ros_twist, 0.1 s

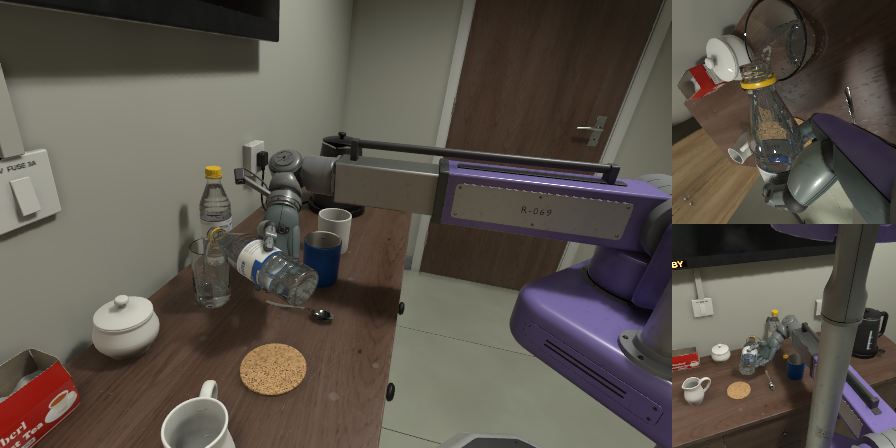R 336 563 938, -91 42 9, -2 17 -98, 52, tips 16 13 122, 21 79 123, 4 81 123, -13 78 120, -28 73 108. Camera -120 741 1240, 76 -50 -42, -52 -85 8

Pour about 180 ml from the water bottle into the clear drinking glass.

twist: {linear: {x: 0.000, y: 0.000, z: 0.000}, angular: {x: 0.00, y: 0.00, z: 0.00}}
gripper: {position: 0.037}
thumb: {thumb_x: 0.000, thumb_y: 0.000, thumb_z: 0.000}
index: {index_x: 0.000, index_y: 0.000, index_z: 0.000}
middle: {middle_x: 0.000, middle_y: 0.000, middle_z: 0.000}
ring: {ring_x: 0.000, ring_y: 0.000, ring_z: 0.000}
little: {little_x: 0.000, little_y: 0.000, little_z: 0.000}
